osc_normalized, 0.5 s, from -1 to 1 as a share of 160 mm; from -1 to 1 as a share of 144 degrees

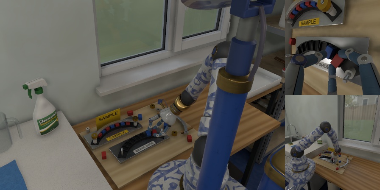R 477 -98 63, 32 53 -79, -38 -69 -62, 29, tips 0 -22 147, 21 11 147, -20 11 146. Base. Camera -281 491 905, 69 -47 -55, -56 -83 1

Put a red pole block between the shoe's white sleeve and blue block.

[0.009, 0.005, -0.008, -0.011, 0.021, 0.000, 0.79, 0.000, 0.000, 0.000, -0.007, 0.004, 0.001, 0.000, 0.000, 0.000, 0.000, 0.000, 0.000]
